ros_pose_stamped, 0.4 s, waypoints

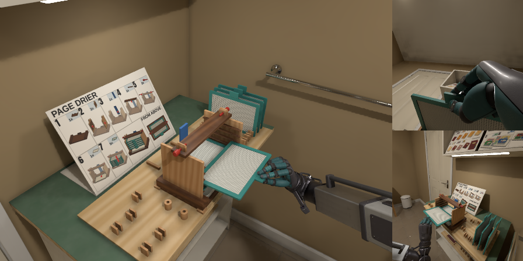R 603 -104 109, 56 82 8, -17 2 99, 1, tips 14 41 122, 22 58 122, 5 55 123, -8 28 64, -17 31 57. Base. Camera 351 481 695, 54 -61 -57, -74 -67 2
pose: {position: {x: 0.6027, y: -0.1035, z: 0.1093}, orientation: {x: 0.153, y: 0.660, z: 0.685, w: 0.269}}
gripper: {position: 0.0008}
thumb: {thumb_x: 0.0144, thumb_y: 0.0409, thumb_z: 0.1216}
index: {index_x: 0.0225, index_y: 0.0584, index_z: 0.1219}
middle: {middle_x: 0.0055, middle_y: 0.0549, middle_z: 0.1229}
ring: {ring_x: -0.0077, ring_y: 0.0284, ring_z: 0.0644}
little: {little_x: -0.0169, little_y: 0.0311, little_z: 0.0566}
base: {forward: 0.0000, left: 0.0000, turn_left: 0.000}

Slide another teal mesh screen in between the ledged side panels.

pose: {position: {x: 0.6584, y: -0.0970, z: 0.1055}, orientation: {x: 0.160, y: 0.659, z: 0.681, w: 0.276}}
gripper: {position: 0.0000}
thumb: {thumb_x: 0.0099, thumb_y: 0.0589, thumb_z: 0.1134}
index: {index_x: 0.0216, index_y: 0.0492, index_z: 0.1191}
middle: {middle_x: 0.0051, middle_y: 0.0424, middle_z: 0.1160}
ring: {ring_x: -0.0079, ring_y: 0.0285, ring_z: 0.0629}
little: {little_x: -0.0163, little_y: 0.0305, little_z: 0.0579}
base: {forward: -0.0001, left: 0.0000, turn_left: 0.000}
